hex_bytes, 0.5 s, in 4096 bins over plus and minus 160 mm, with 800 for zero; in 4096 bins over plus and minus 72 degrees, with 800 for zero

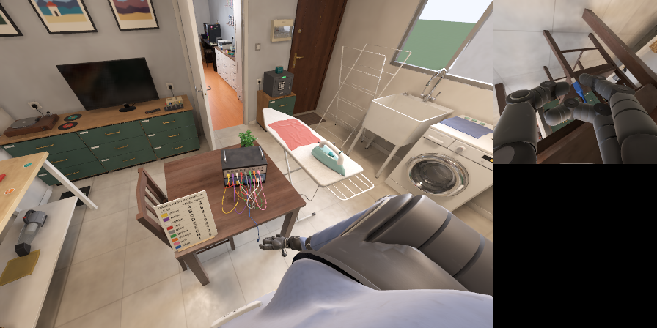R 105 1175 478, -73 62 28, -65 -51 -57, 0, tips 0 -20 169, 15 17 178, -15 -25 119. Base. Camera 1737, 0 69 72, 100 0 0

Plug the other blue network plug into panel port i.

7C97DE82178183D797FFF800800800800800800800800800800800800
